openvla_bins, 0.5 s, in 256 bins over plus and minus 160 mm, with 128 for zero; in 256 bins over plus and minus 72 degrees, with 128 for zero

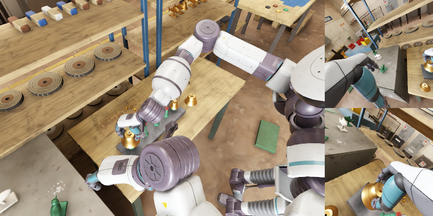R -162 132 973, -3 64 77, -93 -29 21, 53, tips 22 20 153, 34 92 155, 9 94 155. L -106 207 546, -3 63 78, 99 9 -4, 119, tips 21 14 152, 30 -130 154, 6 -130 154. Base. Camera 992, 3 -64 -77

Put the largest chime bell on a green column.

129 117 112 128 128 128 133 128 114 130 129 137 129 128 138 130 128 128 128 128 128 128 255 128 128 128 128 128 128 128 128 128 128 128 128
